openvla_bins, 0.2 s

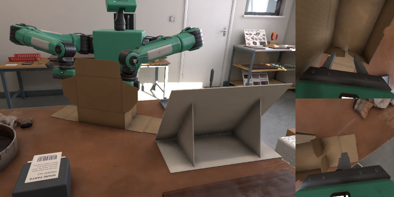R -395 -22 1029, -7 97 23, -96 -13 25, 0. L -83 32 953, -3 93 35, 18 -34 92, 61. Base. Camera 1246, 2 -93 -37

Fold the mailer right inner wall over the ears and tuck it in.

98 135 142 142 130 123 0 128 129 128 128 128 128 146 128 128 128
